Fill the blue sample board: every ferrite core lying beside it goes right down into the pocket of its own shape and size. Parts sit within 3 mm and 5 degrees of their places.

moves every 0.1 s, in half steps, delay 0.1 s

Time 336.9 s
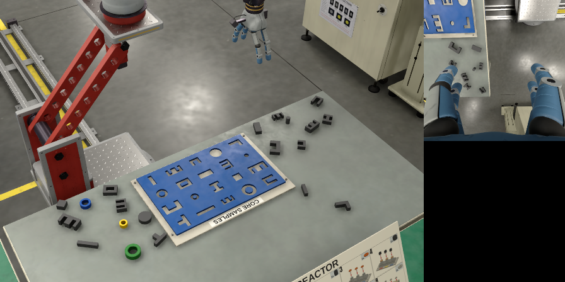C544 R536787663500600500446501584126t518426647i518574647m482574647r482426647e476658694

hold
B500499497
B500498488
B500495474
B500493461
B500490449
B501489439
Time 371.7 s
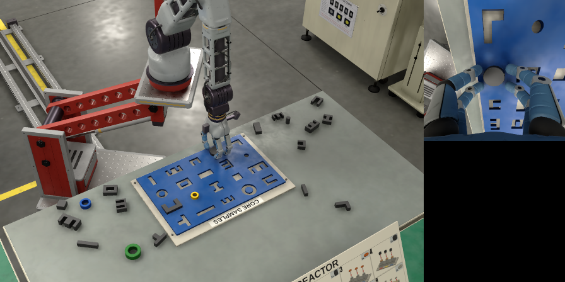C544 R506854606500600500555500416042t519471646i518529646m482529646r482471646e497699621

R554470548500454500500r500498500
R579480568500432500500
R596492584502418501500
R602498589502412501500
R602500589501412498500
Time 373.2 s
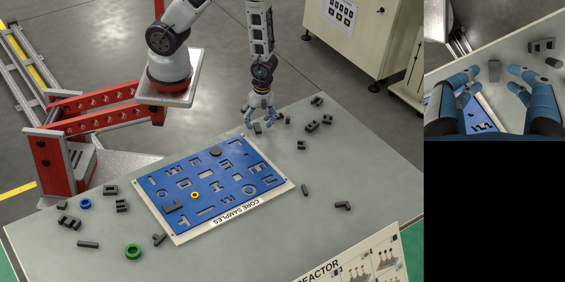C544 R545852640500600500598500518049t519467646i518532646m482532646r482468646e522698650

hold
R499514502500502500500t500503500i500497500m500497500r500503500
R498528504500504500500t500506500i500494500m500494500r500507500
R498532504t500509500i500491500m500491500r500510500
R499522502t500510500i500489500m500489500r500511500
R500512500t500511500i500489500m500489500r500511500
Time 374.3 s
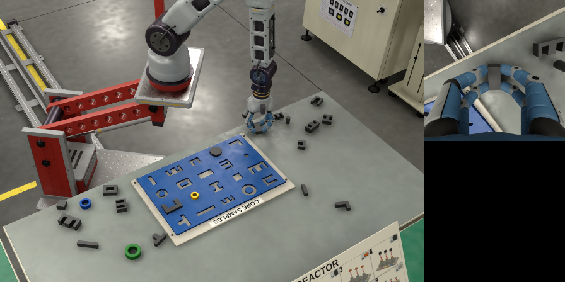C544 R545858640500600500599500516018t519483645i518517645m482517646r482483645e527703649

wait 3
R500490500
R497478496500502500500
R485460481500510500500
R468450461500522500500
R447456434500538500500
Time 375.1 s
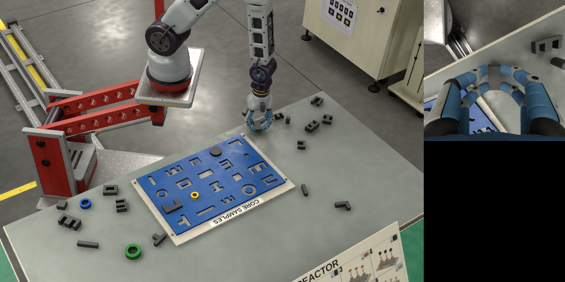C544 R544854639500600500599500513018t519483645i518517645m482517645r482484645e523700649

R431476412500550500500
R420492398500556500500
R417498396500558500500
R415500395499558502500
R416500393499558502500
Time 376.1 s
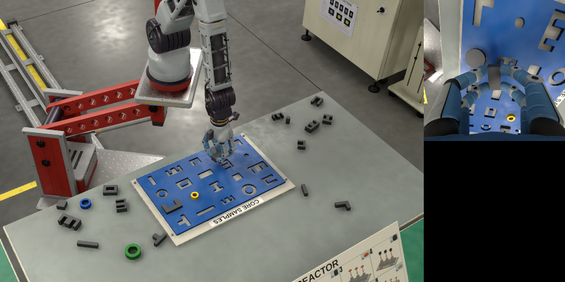C544 R506848591501600501571500429018t519483645i518517645m482517645r482484645e491697621

R463522454497526501500
R484522478497512501500
R493514492
R501506498
hold
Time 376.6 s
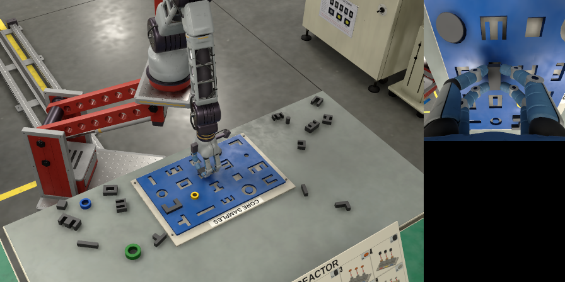C544 R497853580500600500554500416018t519483645i518517645m482517645r482484645e486702612

hold
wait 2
R500500500
R500502500500502500500
R500504500
R500508500
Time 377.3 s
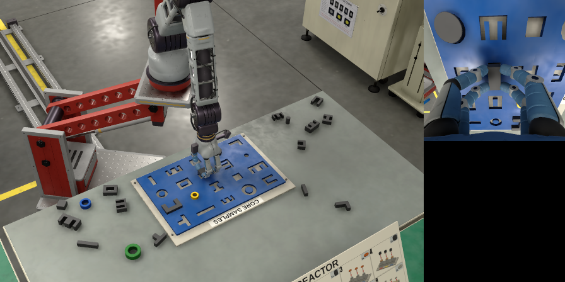C544 R498853580500600500554500416018t519483645i518517645m482517645r482484645e486702612

R500510500
R500512500
R500508500
hold
hold
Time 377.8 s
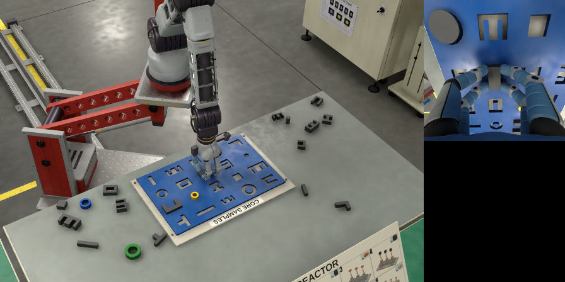C544 R498855580500600500554500416018t519483645i518517645m482517645r482484645e487704610

R500502500t500510496i500485494m500484494r500516494
Rt500503499i500495498m500495498r500505498
Rt500499500i500501500m500501500r500499500
hold
Rt500499500m500501500
Ri500501500m500501500r500499500
Rt500498500i500503500m500503500r500498500
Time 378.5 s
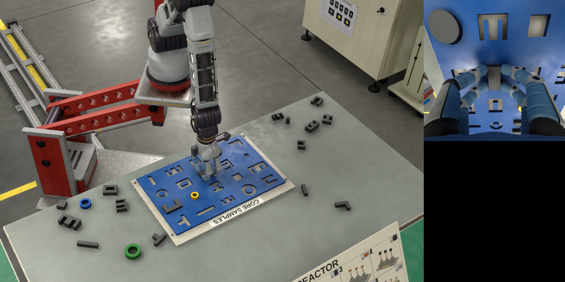C544 R498855580500600500554500416022t519481646i518518645m482519645r482482645e487704610

R500498500t500497500i500503500m500503500r500497500
R502492501t500492500i500509500m500509500r500491500
R511482510500498500500t500492501i500509501m500509501r500491501
R526468523500492500500m500506501
R550466542500484500500i500503501
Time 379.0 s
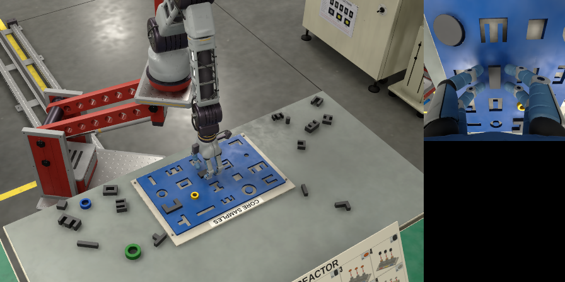C544 R499853582500600500554500416039t519473646i518527646m482527646r482473646e487702612

R575478564500478500500
R591492581502472501500
R597496587500470500500
R599498588500468500500
R601500587501470498500
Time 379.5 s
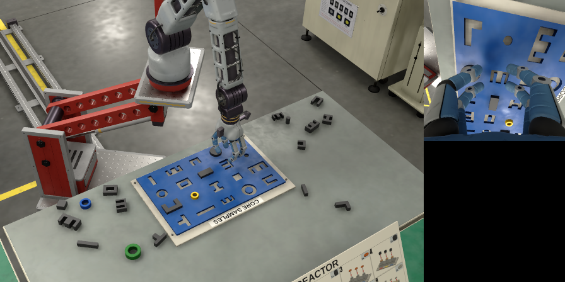C544 R522849601500600499573500432042t519472647i518529647m482529646r482472646e502697627

R601502587503470499500
R600502589503470499500
R600502589501468498500
R601500587501468498500
R601500587501470498500
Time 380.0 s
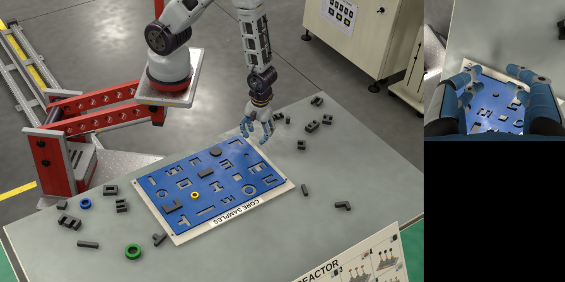C544 R545849621500600499587500451042t519472647i518529647m482529646r482472646e515698639

R603500588501470498500
R598502585502470501500
R592502579502472501500
R572502560501478498500
R545502539501486498500
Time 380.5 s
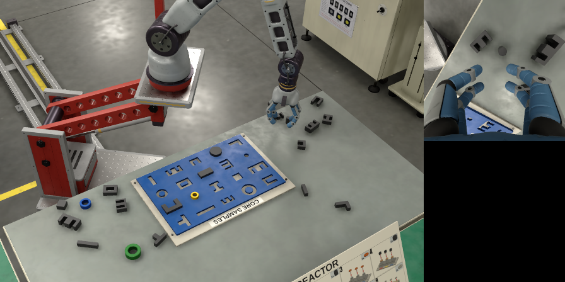C544 R571849644500600499597500476042t519472647i518529647m482529646r482472646e530702657

R520502517
hold
hold
hold
hold
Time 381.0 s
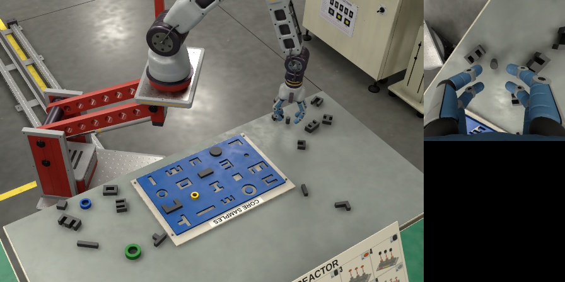C544 R573849646500600500598500479042t519472647i518529647m482529646r482472646e531703658

hold
R500518500t500503500i500496500m500497500r500503500
R500534500t500507500i500493500m500493500r500506500
R500538500t500510500i500490500m500490500r500510500
R500526500t500511500i500489500m500489500r500511500
R500514500t500505500
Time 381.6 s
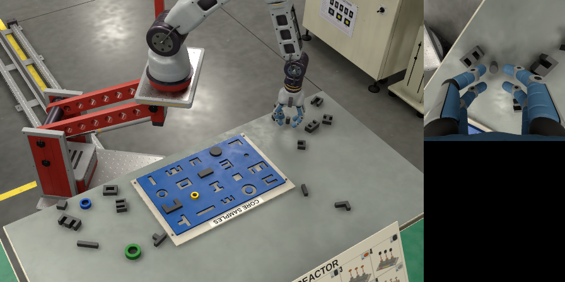C544 R573855646500600500598500479025t519480647i518521647m482521646r482479646e534706657

Rt500505499i500493498m500493498r500506498
R500500500t500501500i500499500m500499500r500501500
Rt500504500i500497500m500498500r500502500
Rt500503499i500495498m500496499r500504499
Rt500509496i500485494m500487495r500513495
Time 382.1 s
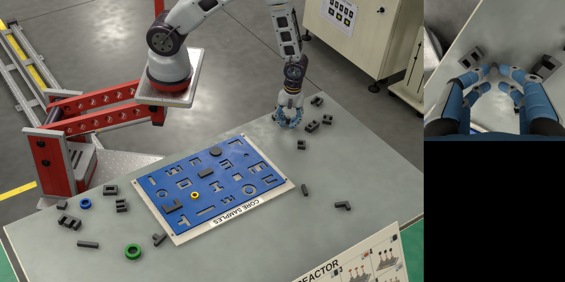C544 R573856646500600500598500479013t519486647i518515647m482513646r482487646e536708657

Rt500514493i500478489m500481491r500519491
Rt500514493m500484492r500516492
Rt500515494i500478490m500487494r500513494
hold
hold
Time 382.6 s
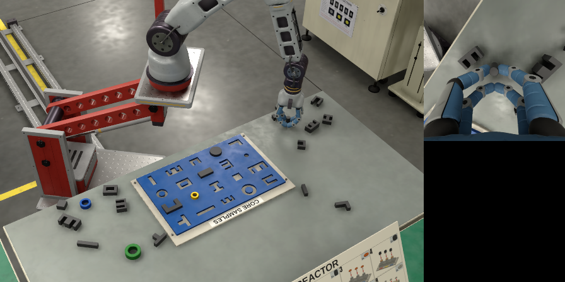C544 R573856646500600500598500479010t519487646i518513646m482505643r482494643e536708657

R500490500t500515493
R497478496
R484460483
R468450463
R444458435
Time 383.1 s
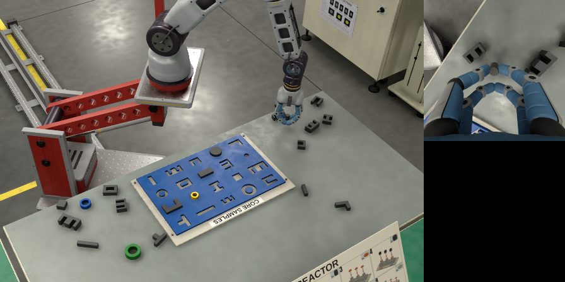C544 R571851644500600500598500479010t519487646i518513646m482505643r482494643e533705657

R427476415
R415492404
R414498401
R413500398
R413500398
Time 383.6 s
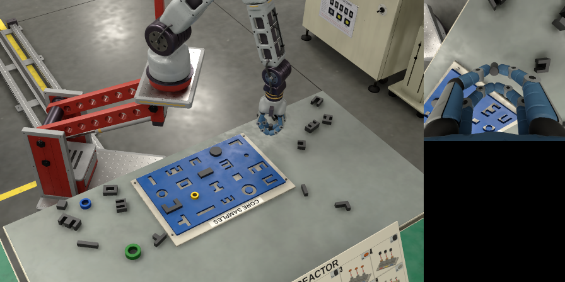C544 R552846622500600500598500479010t519487646i518513646m482505643r482494643e519698645

R416502402
R421508409500500500500
R440518433
R462524456
R483522480
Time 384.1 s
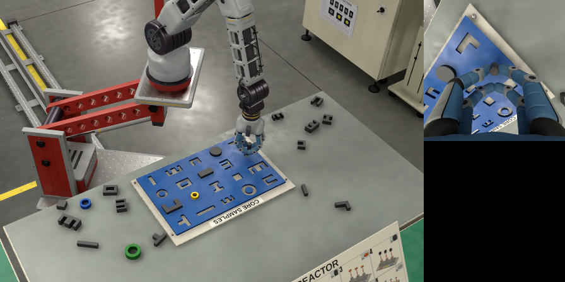C544 R533849600501600501598500479010t519487646i518513646m482505643r482494643e508700627

R493514492
hold
hold
hold
hold
hold
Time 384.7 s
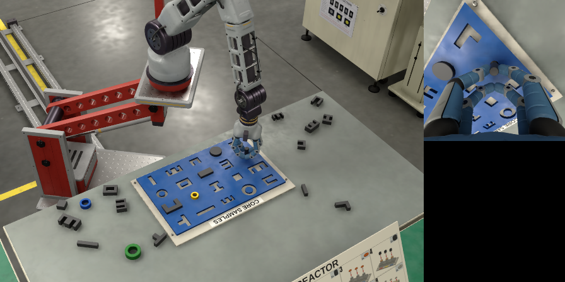C544 R532851599500600500598500479010t519487646i518513646m482505643r482494643e508701626

hold
R500502500
R500504500
R500508500
R500510500
R500510500
R500508500
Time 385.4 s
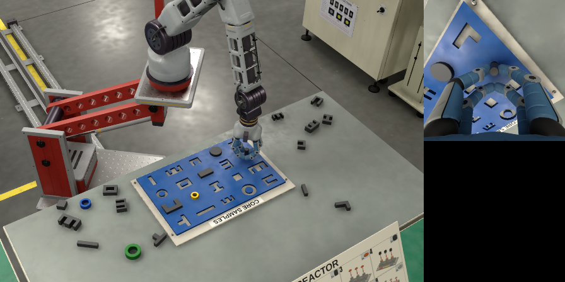C544 R532853599500600500598500479010t519487646i518513646m482505643r482494643e509702625

R500508500
R500508500
hold
hold
hold
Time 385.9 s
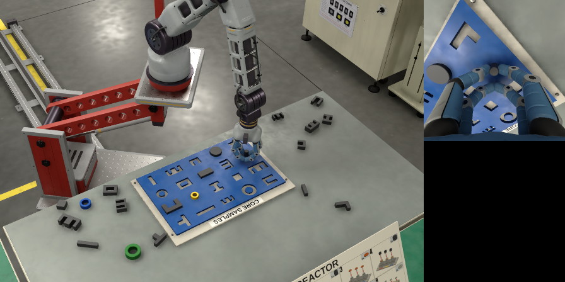C544 R532854599500600500598500479010t519487646i518513646m482505643r482494643e510703624

Rt500508497i500488496m500493497r500507497
R500502500t500501500i500499500m500499500r500501500
Rt500499500i500501500m500501500r500499500
hold
Rt500499499i500500499m500501499r500499499
Rt500499500i500500499
Rt500497500i500502500m500502500r500498500
R500496500t500497500i500503500m500503500r500497500
